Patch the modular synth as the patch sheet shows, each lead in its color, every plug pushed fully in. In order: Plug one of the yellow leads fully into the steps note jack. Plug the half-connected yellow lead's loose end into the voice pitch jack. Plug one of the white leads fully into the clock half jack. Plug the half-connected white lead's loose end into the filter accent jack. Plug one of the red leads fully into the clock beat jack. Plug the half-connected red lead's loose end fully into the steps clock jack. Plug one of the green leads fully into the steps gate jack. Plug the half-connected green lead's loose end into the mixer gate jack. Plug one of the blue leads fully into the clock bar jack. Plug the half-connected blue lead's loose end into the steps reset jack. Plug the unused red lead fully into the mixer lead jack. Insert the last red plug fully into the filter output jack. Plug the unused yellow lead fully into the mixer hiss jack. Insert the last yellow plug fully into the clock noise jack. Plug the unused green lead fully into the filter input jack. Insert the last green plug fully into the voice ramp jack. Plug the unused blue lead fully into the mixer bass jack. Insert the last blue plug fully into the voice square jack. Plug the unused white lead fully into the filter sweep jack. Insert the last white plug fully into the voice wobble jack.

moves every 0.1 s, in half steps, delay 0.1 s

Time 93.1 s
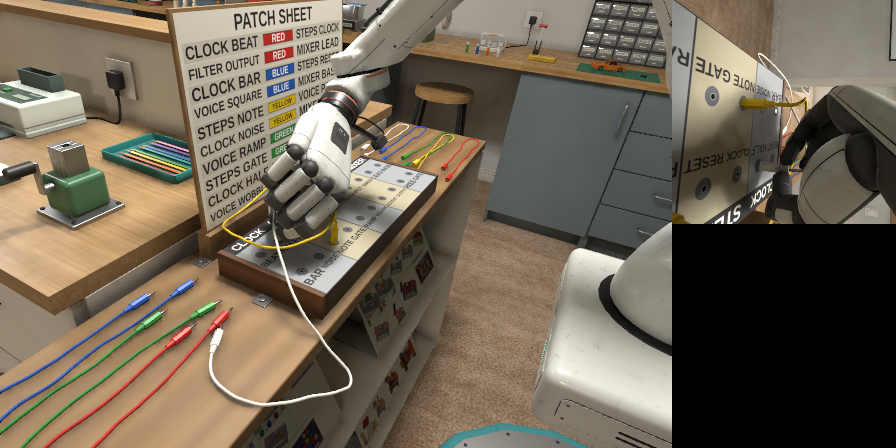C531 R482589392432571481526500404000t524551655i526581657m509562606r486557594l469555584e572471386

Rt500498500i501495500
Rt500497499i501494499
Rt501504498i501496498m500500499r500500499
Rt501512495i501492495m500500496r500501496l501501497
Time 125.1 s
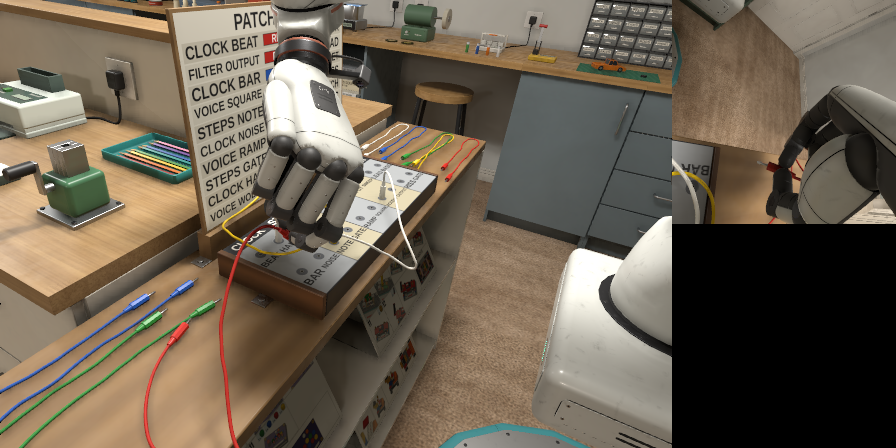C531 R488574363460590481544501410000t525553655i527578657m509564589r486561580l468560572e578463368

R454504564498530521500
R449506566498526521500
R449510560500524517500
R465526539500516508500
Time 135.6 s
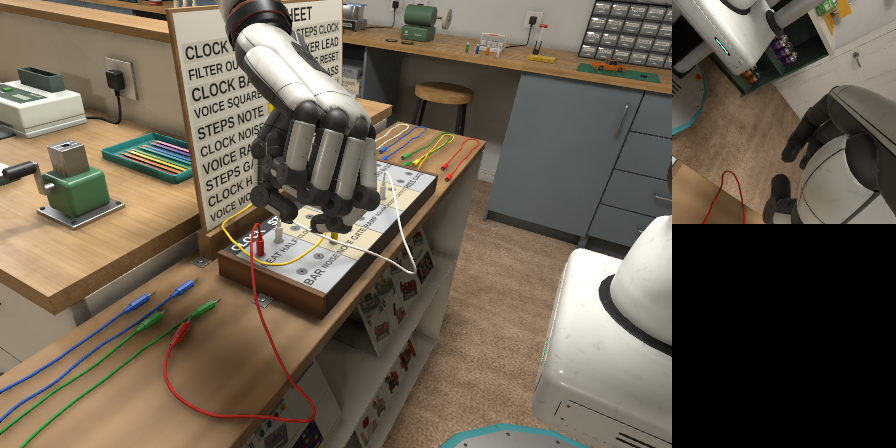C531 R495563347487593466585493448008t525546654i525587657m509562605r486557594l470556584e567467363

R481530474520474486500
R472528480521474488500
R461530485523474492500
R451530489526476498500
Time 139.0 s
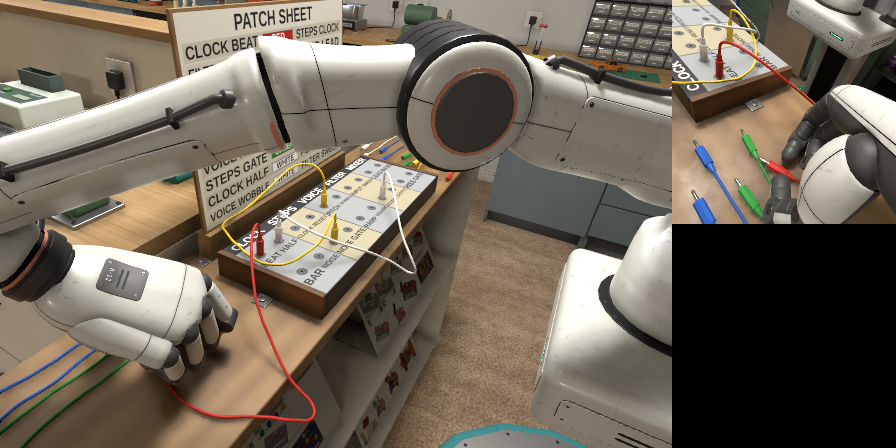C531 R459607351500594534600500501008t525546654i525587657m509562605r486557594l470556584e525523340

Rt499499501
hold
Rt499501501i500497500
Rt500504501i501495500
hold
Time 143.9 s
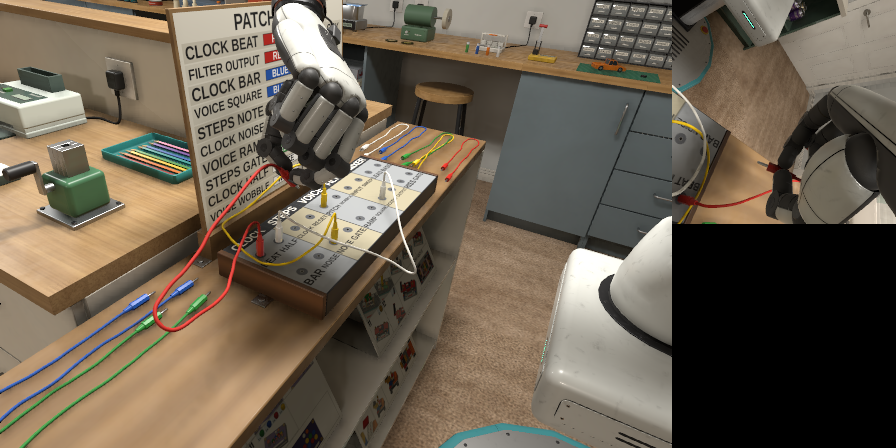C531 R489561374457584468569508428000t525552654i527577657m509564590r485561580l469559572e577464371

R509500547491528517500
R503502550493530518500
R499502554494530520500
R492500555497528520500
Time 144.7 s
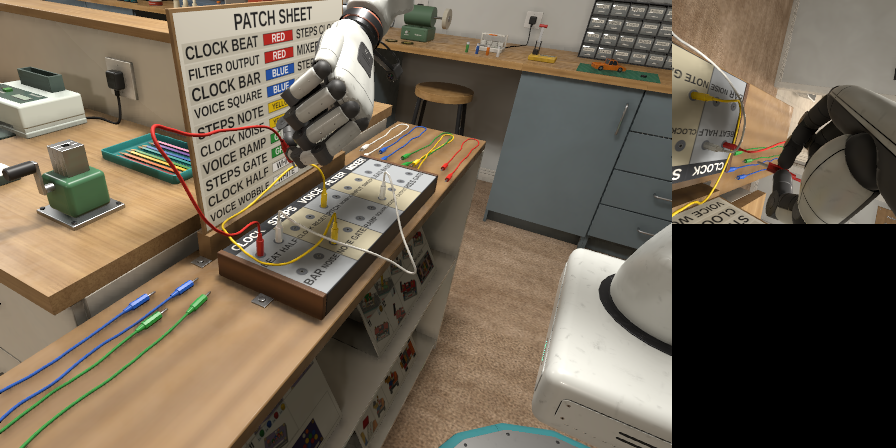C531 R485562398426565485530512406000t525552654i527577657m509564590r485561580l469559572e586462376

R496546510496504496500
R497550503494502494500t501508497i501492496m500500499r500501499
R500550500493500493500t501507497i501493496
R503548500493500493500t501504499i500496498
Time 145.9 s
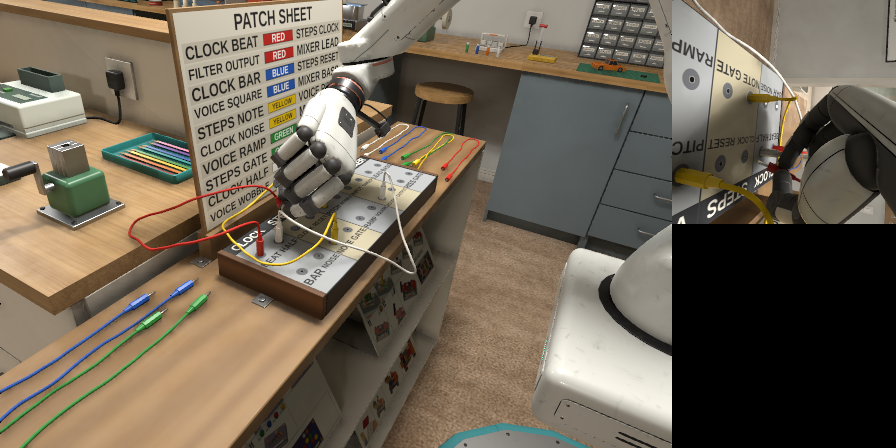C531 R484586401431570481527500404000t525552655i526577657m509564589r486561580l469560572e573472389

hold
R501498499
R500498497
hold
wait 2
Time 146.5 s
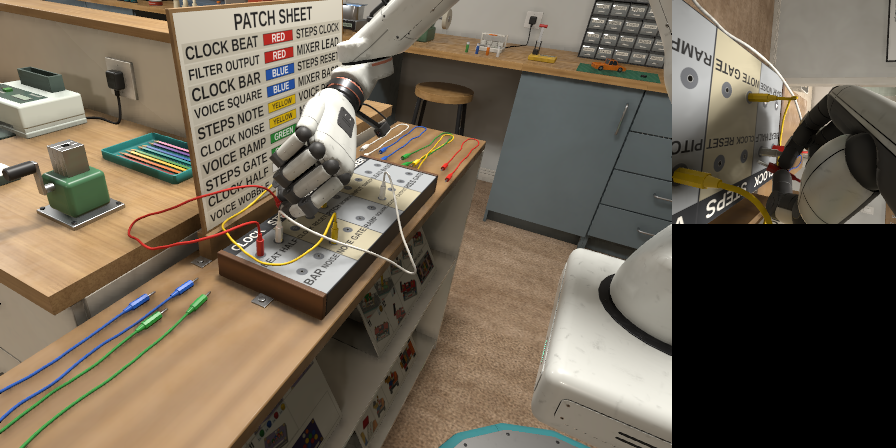C531 R483586401431570481527500404000t525552655i526577657m509564589r486561580l469559572e573472389

R503508500
R501516501
R501518501
R501512501
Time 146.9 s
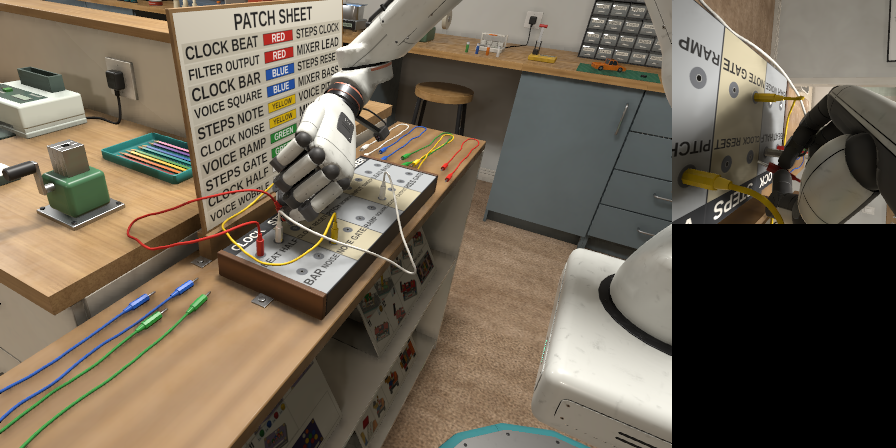C531 R483589401431570481527500404000t525552655i526577657m509564589r486561580l469559572e572473390

R501506499
hold
hold
Rt500506497i501494497
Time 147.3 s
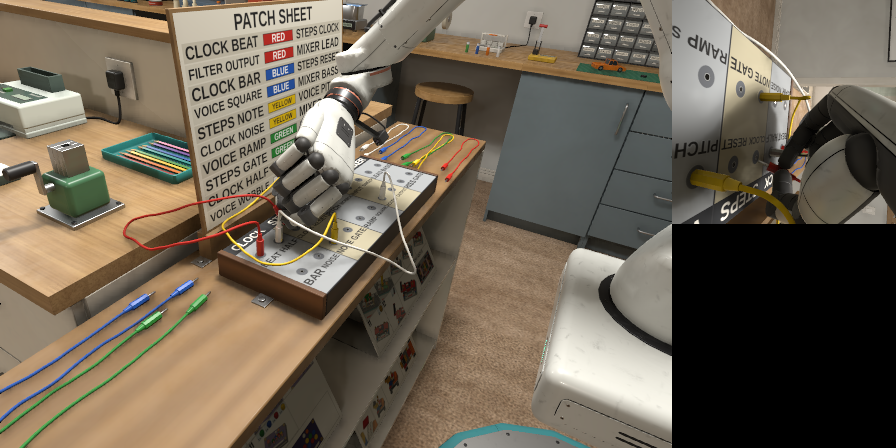C531 R483590401431570481527500404000t525552655i526577657m509564589r486561580l469559572e572473390

Rt500507497i501493496
R504498499t501508496i502492495
R507498499t501509496i502491495
Rt501508497i502492496
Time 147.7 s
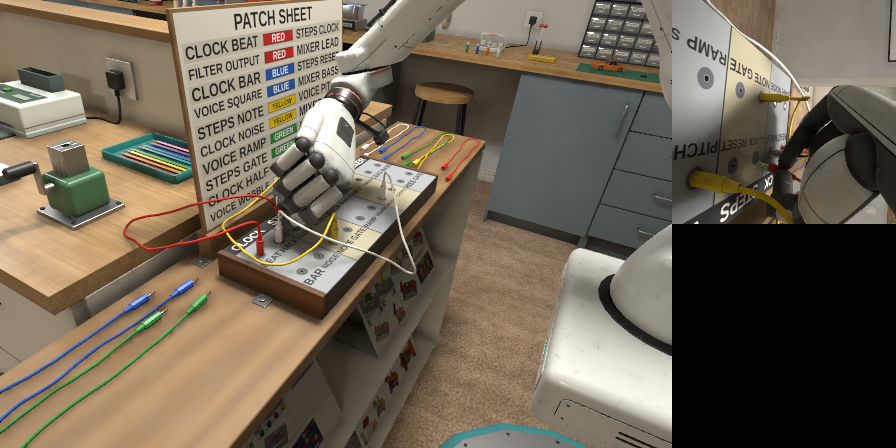C531 R484590401431570481527500404000t524552655i526577657m509564589r486561580l469559572e572473390

R506498500t501505498i501495497
R506500500t500504498
R507502502m500500501
R506504500l500500501
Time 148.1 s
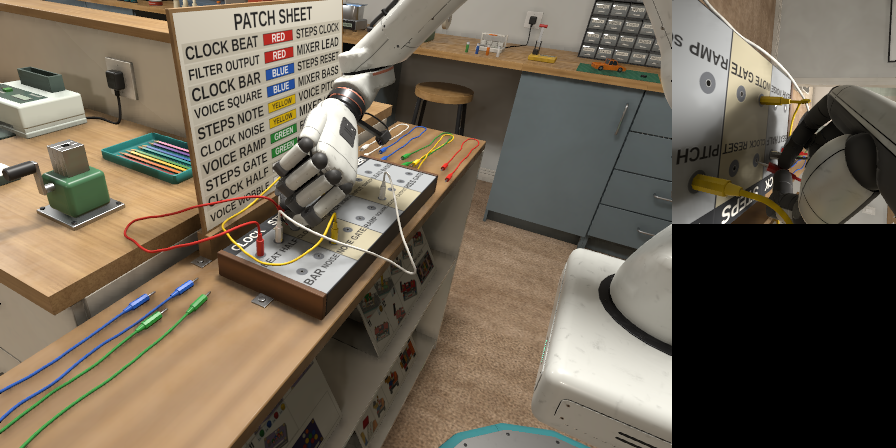C531 R485590401431570481527500404000t524552655i527577657m509564589r486561580l469559572e572473390

R506504500t501505498
R510502502501500496500t502506498i501494497
R513500502502500490500t503507497i501493496l501500500
R513500502503500489500t503508497i501492496
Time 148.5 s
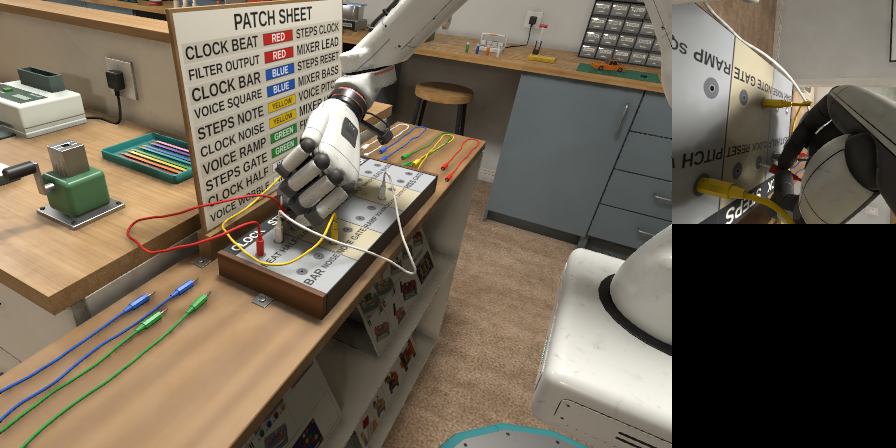C531 R486590402434572482526500404000t523552655i527577657m509564590r486561580l468560573e573473390

R514498503504500487500t502505498i500495497m500500499l501500499
R514500503503500486500t502506498i501494497
R514502503503500486500t502507497i501493496
Rt503508496i502492495
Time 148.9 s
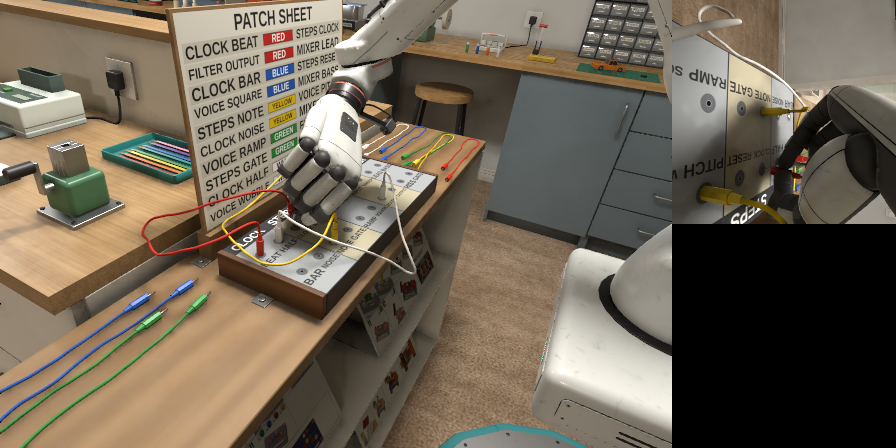C531 R489591402440578483526500404000t523552655i526577657m509564589r486561579l469559572e573472389

Rt502509496i502491495
Rt502510496i502490495
R503500500
hold
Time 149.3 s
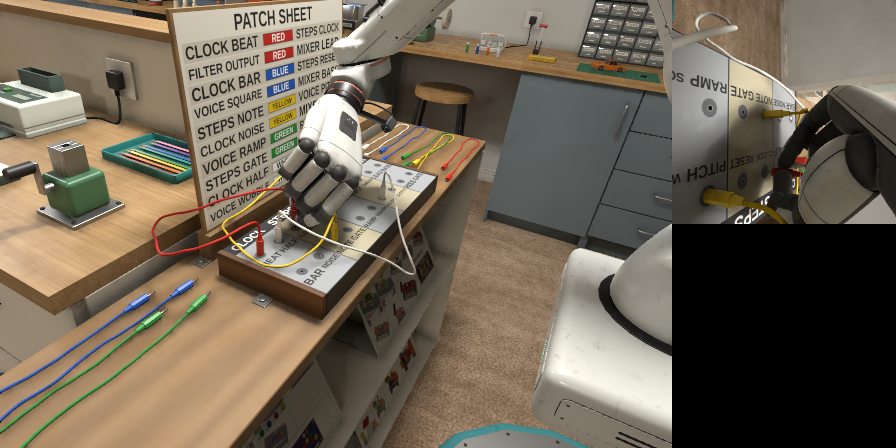C531 R489591403442580484526500404000t524552655i526577657m509564589r486561579l469559572e573472389

Rt502512494i502488493m500500501l500500501
R503500500t503518491i504483490
R503502503t503519490i504482489
R503506503l501500500
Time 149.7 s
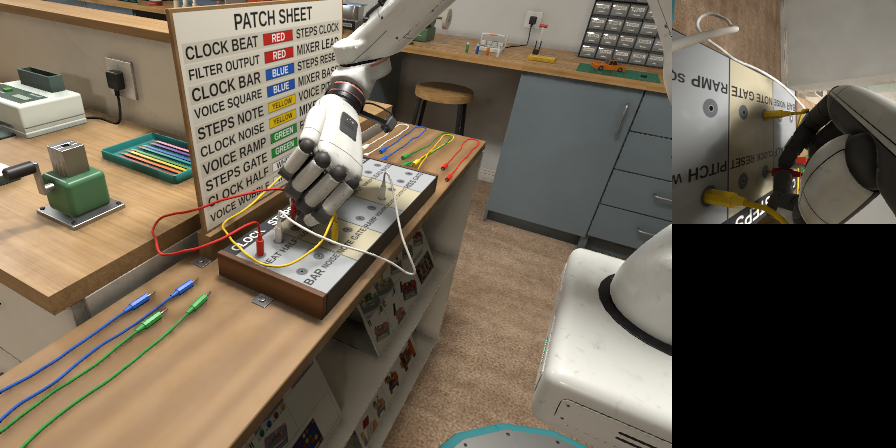C531 R489591403442580484526500404000t524552655i526577658m509564589r486561579l468559573e573472389

R501508501i504481489
R501510501
R501510501
R503512500
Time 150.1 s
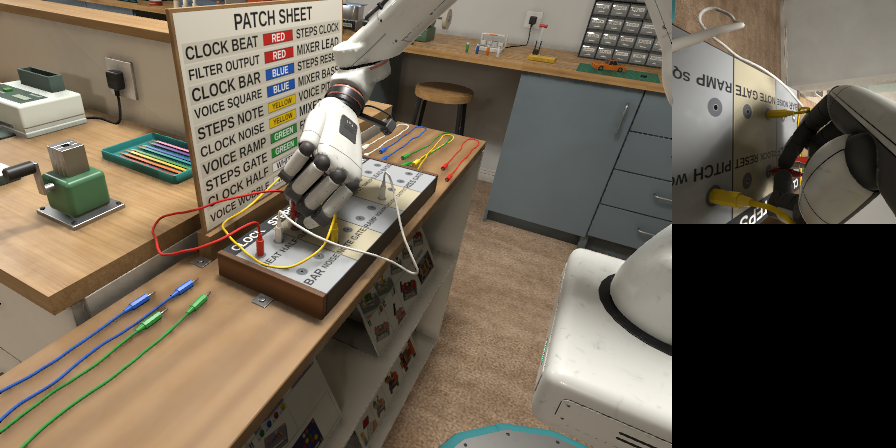C531 R489593403442580484526500404000t523553655i526578658m509564589r486561579l469560572e572473390

R503514500
R503516500
R503516500
R500514500
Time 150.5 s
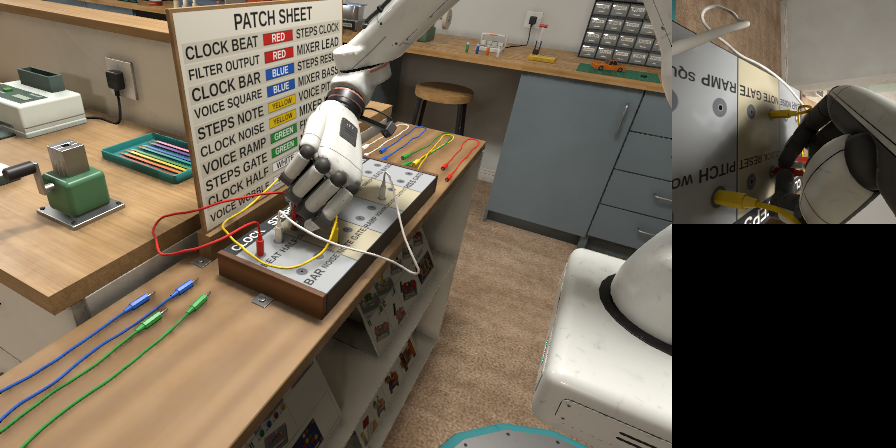C531 R490594403442580484526500403000t522553654i526578658m509564589r486561579l469560572e572473390

hold
hold
R503508500
R503508500
Ri504481488
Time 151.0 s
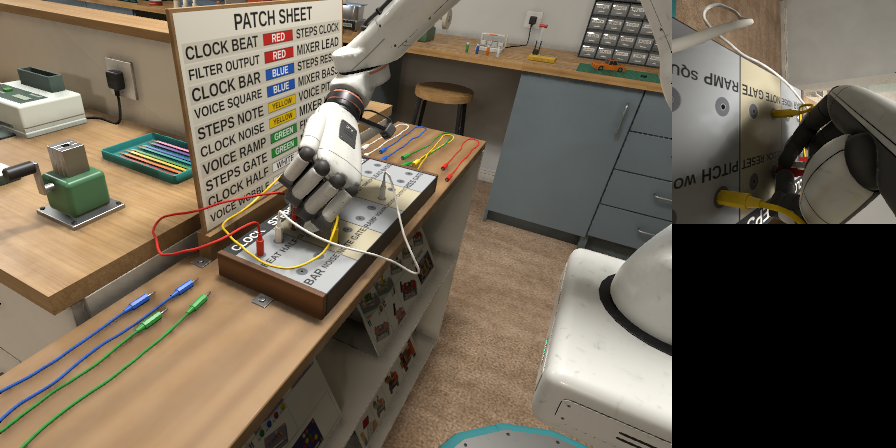C531 R489594403442580484526500404000t522553654i526578658m509564589r486561579l469560572e571473390

R503504500t504512494i503487491m500500503r500499502l501499502
R503500500t503501498i501500496m500499505r500499506l501498504
Rt502493501i499508498m500498513r500495510l501497510
R503500500t502492501i498510499m500498511r500497511l501497509
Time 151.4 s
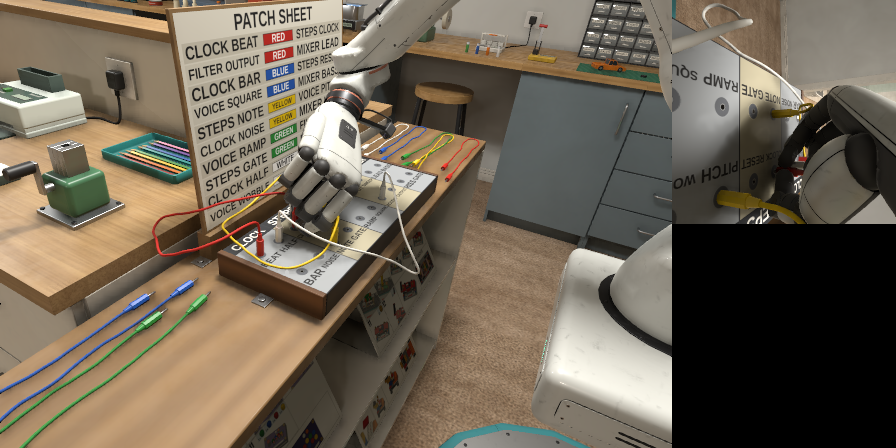C531 R489594403442580484526499403000t523553654i527579656m509563593r486560583l469558575e572473390

Rt501492502i498510501m500499509
Rt500497500i499507500r500500503
Ri499504500m499500503r500501502l500500502
hold
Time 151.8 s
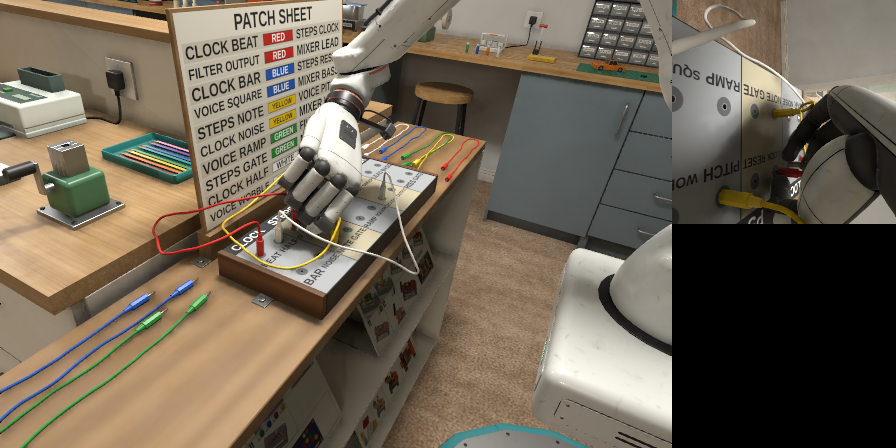C531 R490594403442580484526500404009t525545655i525590656m509562604r486557592l470555583e571473390

R501496499
R497488497t500503500i500499500m500500499l501500500
R496480496t500506499i500496499m500500497r500500497l501500497
R493476496t501508497i501493497m500499495r500500496l501501496
R493478496t501507497m500500495r500500496
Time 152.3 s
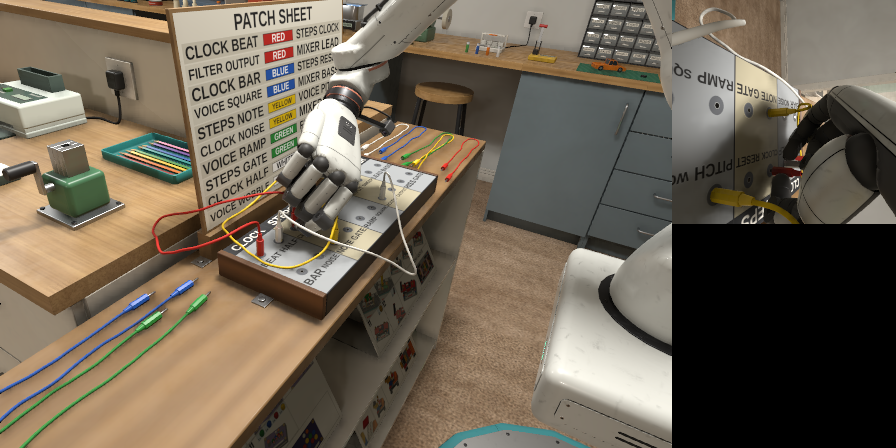C531 R489592403442580484526500404007t524548654i525590656m509561604r486557593l470556584e572472389

Rt500496501i500501501m500501503r500500503l500500502
R499496499500500500500t499492503i499502503m500500503r500500503
R501498499t499491503m500500503
Rt500496501m500501502r500500501
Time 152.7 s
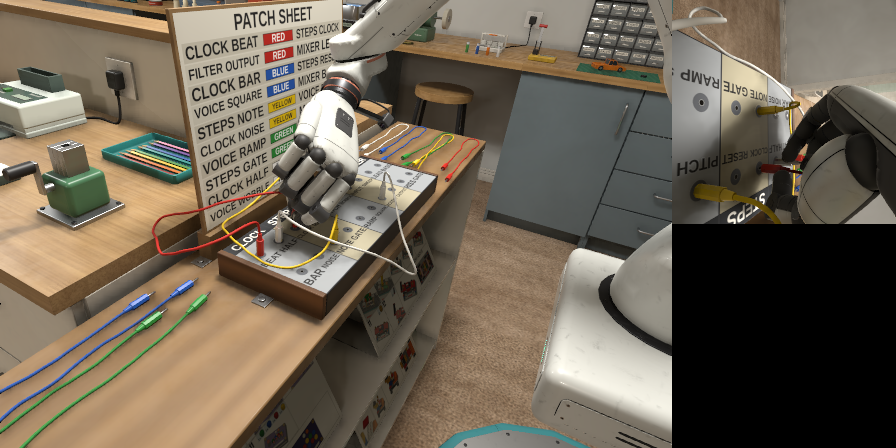C531 R488590402442580484526500404007t524547654i525588657m509561604r486557593l470556584e572472388

Rt500505500i500497500m500501502
Rt500508500i501494500
hold
Ri501494500
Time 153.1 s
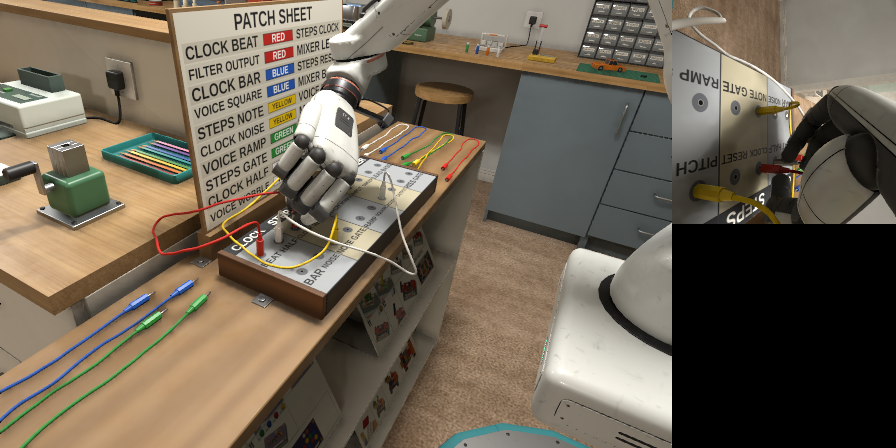C531 R488590402442580484526500404004t524549655i525586657m509562605r486557594l470556584e573472388

Rt500497499i500494499
Ri500494499
Ri500494500
Rt500499500i501495500
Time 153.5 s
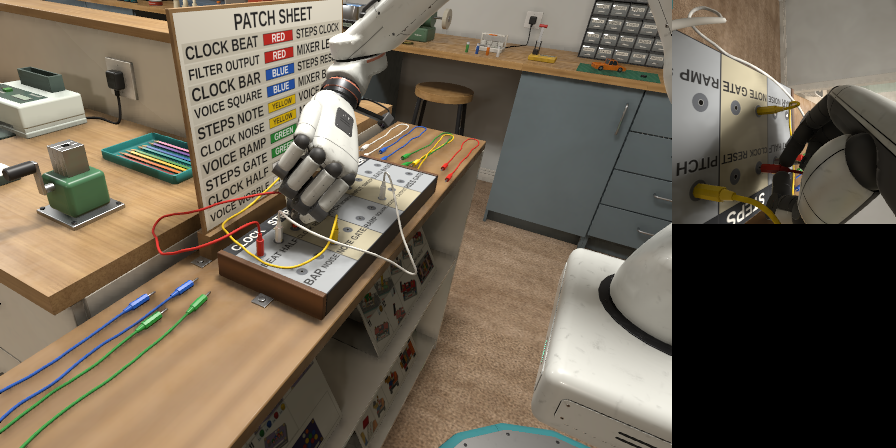C531 R488590402442580484526500404000t524549654i526579657m509562605r486557594l470556584e573472388

Rt500501500i500499499
Rt501508498i501495496m500500498r500500498l500500499
Rt502512496i502491494m500499495r500500496l501500496
Rt501513495i502489494r500500496
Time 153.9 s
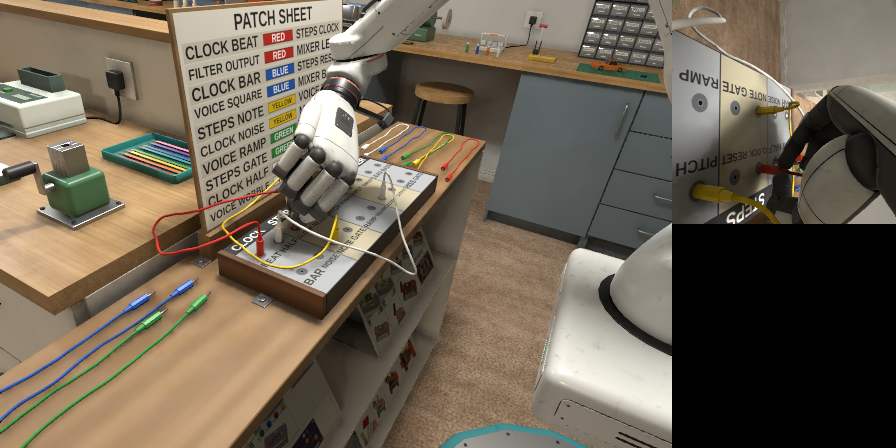C531 R488590402442580484526500404000t524550654i526576656m509562604r486557593l470556584e573472388

Rt501512495i502489494m500500495r500500496l501501496
Rt501509497i501491496m500500495r500500496l501501496
Rr500500496
Rt502510496m500500496r500501496l500501497
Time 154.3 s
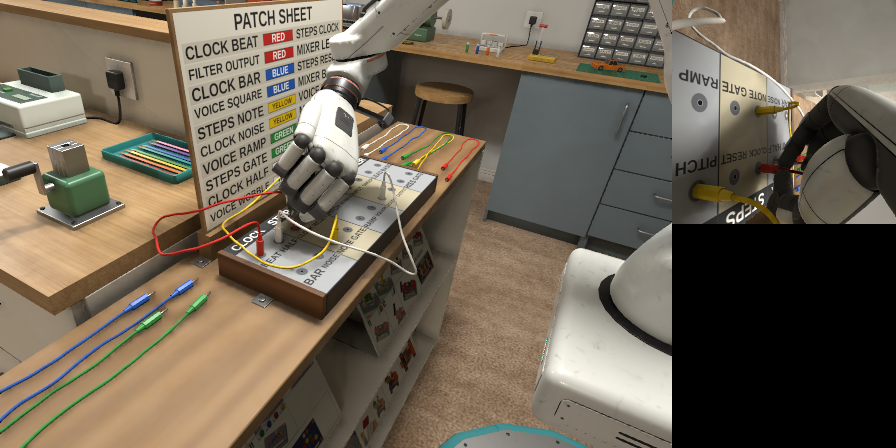C531 R488589402442580484526500404000t524552654i526576656m509562599r486557588l470557579e573472388

Rm500501497
Rt501507498i501493497m500501499r499502499
R500502500t501504499i501496499m500501501r499501501l500500501
R500506500i501496498m500500503r499500502l500499502
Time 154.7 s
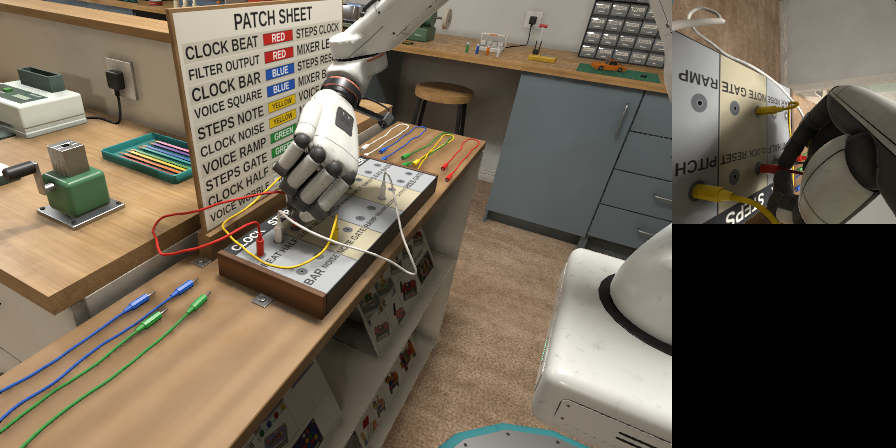C531 R488589402442580484526500404000t524552655i526576657m509562595r486558584l470558576e573472388

R501510499i501495498m500500504r500500503l501499503
R503514500
R503516500
R501518499
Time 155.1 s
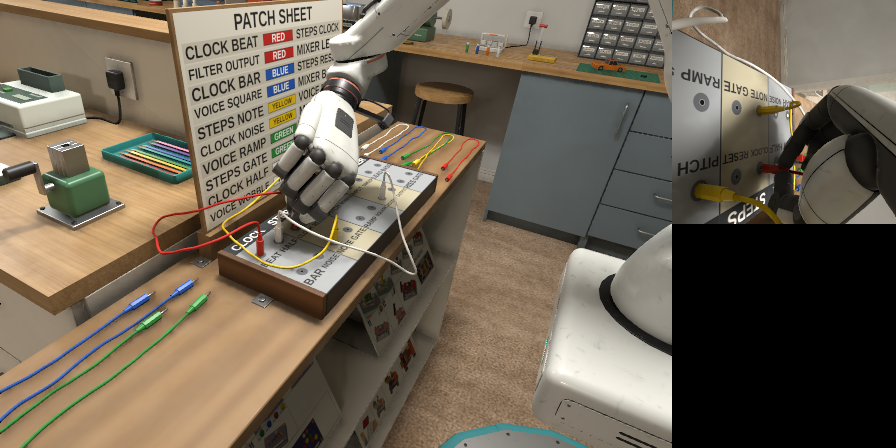C531 R488590403442580484526500403000t523552654i526576657m509562598r486558587l470557579e572472389

hold
R501510499
Rt502505498i501494497
hold
Rt502506498i501493497
R501504499t502503499i501497499m499500501r500500501l500500501
R501500499t501498500i499505500m499500503r500500503l500500502
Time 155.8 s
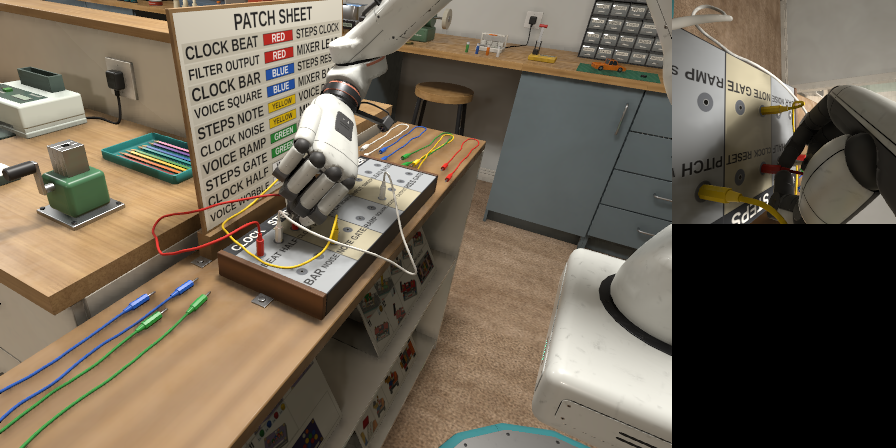C531 R488591402442580484526500403000t523552654i526576656m509562599r486558588l470557579e572472389

R501500499t501494501i499511500m500499505
Rt501494501i498511500m500499505r500500503l500500502
Ri499508501m500500503r500500503l500500502
Rm500501502l500500502
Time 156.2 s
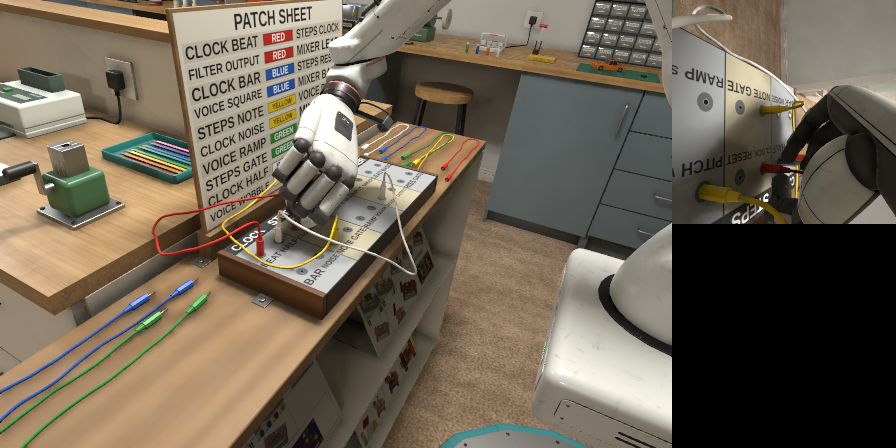C531 R488591402442580484526500404007t525546655i525587656m509561604r486558592l469557582e572472389

Ri500501500r500499502l500499502
Rm500500501
R503496500t500499500l501499501
R513484502501502501500
R523466503503504503500
R525448503506504506500
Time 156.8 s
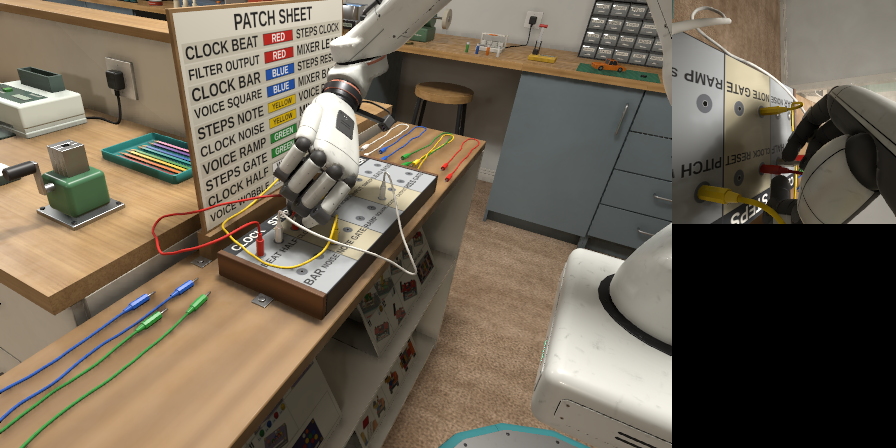C531 R489589403441580485525501403009t525545655i525588656m509562605r486557594l470555584e575470387

R520434500507502507500
R509420492508494506500
R499416479510484502500
R489428466510474493500
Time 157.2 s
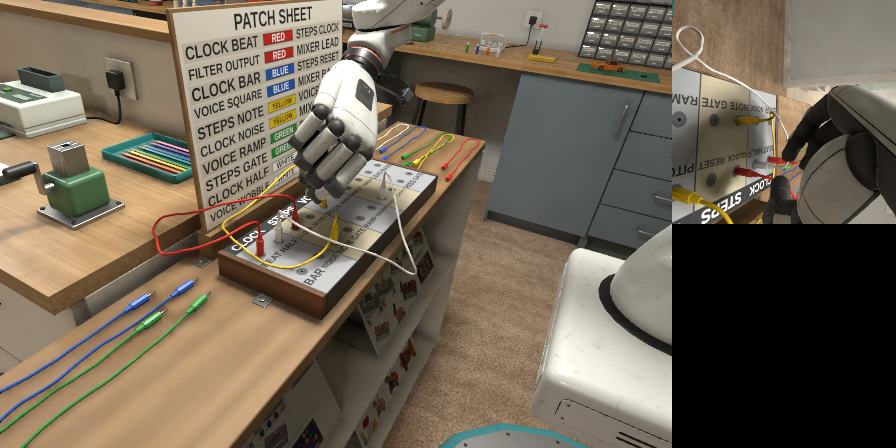C531 R492573402438577489527508404009t525545655i525588656m509562605r486557594l470555584e584463378

R482440456510468487500
R481452452512468486500
R484456452512468486500
R487456449513468485500
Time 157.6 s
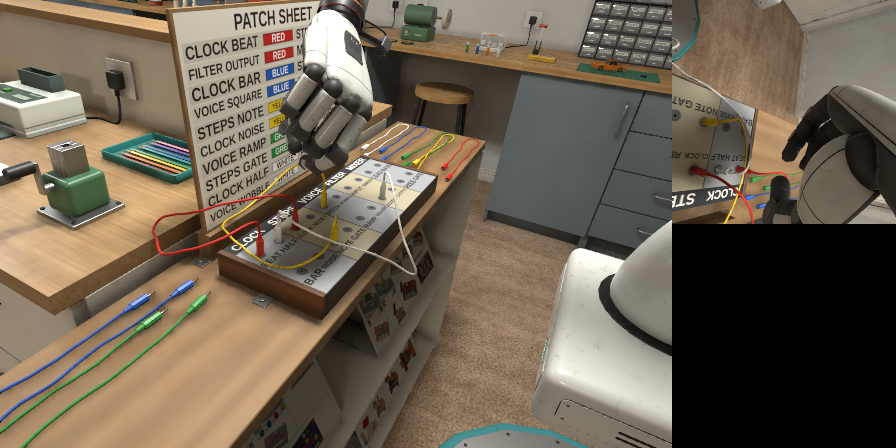C531 R490562394446583484546512412009t525544655i525588656m509562605r486557594l470555584e582462374

R488458450514468486500
R490462449514470486500
R492468449516470485500
R495474446519470485500
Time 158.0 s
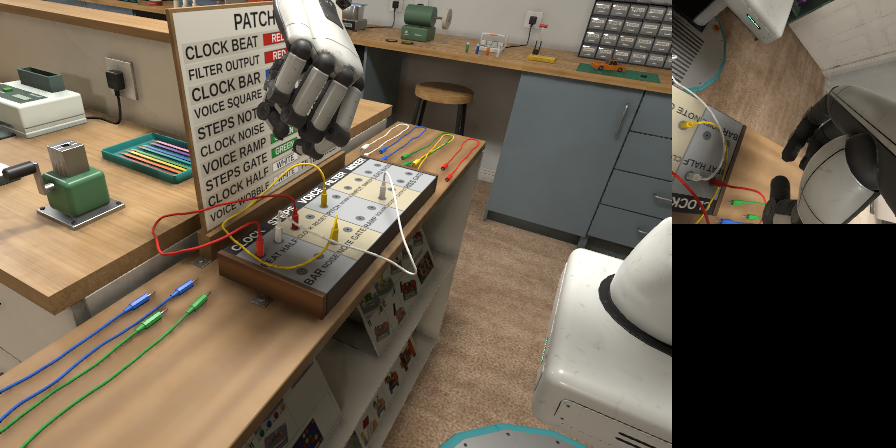C531 R488553383460590482566515427009t525544655i525588656m509562605r486557594l470555584e578463370

R498480446519472485500
R497490450517474483500
R492500455519474482500
R490510455522474482500
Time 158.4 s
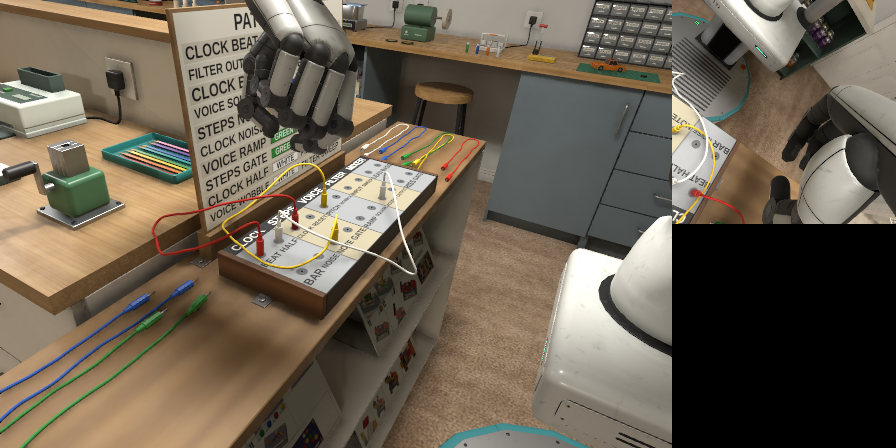C531 R487549372474596489582516446009t525544655i525588656m509562605r486557594l470555584e572465365

R490518455520476483500
R484528460520478483500
R477538464522478482500
R467550468524478482500
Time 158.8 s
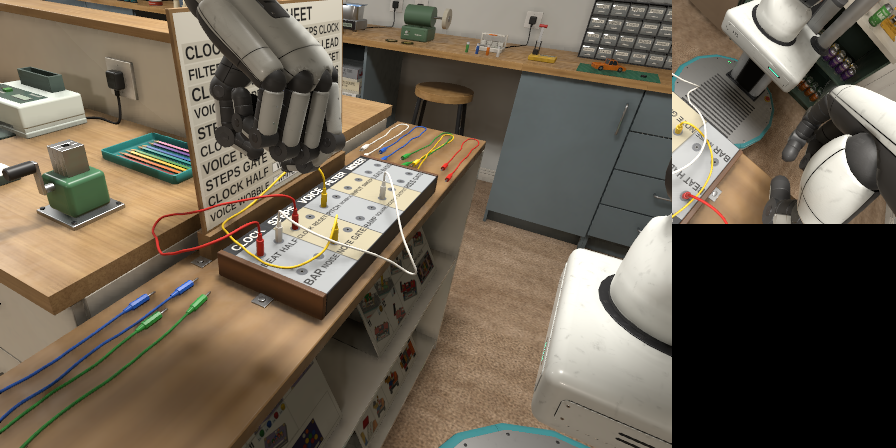C531 R484554362490600503594510467009t525544655i525588656m509562605r486557594l470555584e557473357

R457560472527480485500
R445570478527482488500
R437576483528482492500
R434580486530482496500
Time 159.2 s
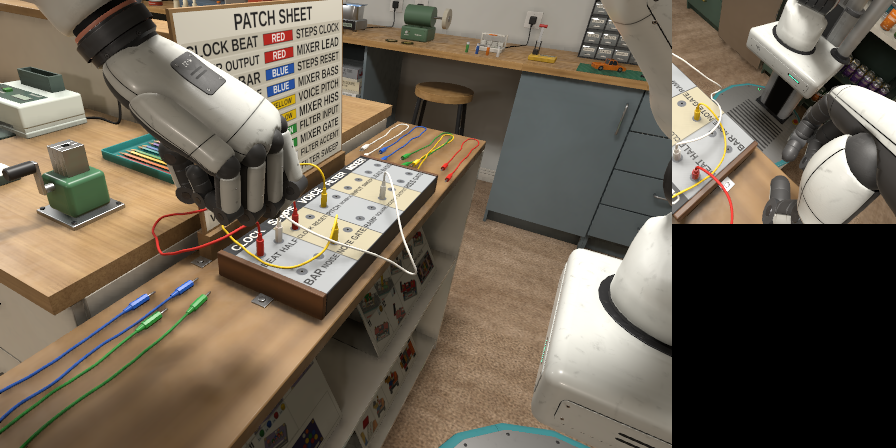C531 R474569357501598522599503483009t525544655i525588656m509562605r486557594l470555584e539491349

R437582486530484499500
R451584489523488500500
R468582495514492500500
R483568497507496499500
